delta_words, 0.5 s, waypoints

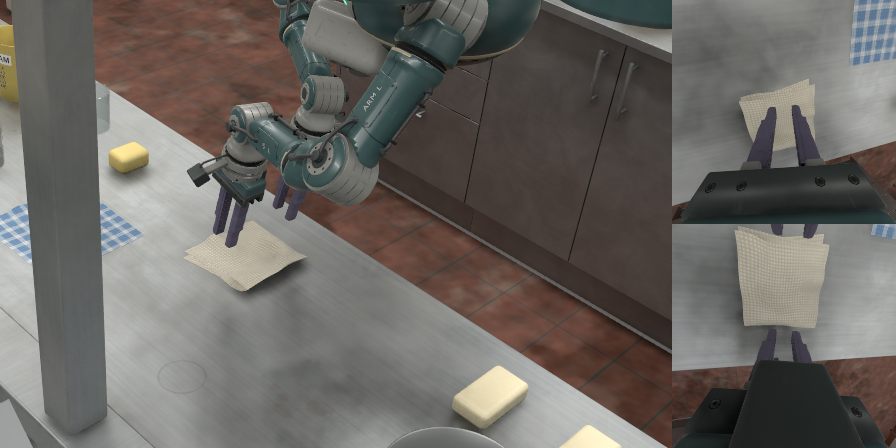R 9 997 1495, -19 98 6, -67 -18 72, 22. L -84 997 1406, -15 98 14, -67 -21 71, 22. Camera 1077, 5 56 82, 100 -9 0

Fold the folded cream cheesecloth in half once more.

R left 18 down 2 away 4 tipnear 3 tipright 1 close 9 L right 3 down 1 near 10 tipaway 1 tipleft 1 close 9
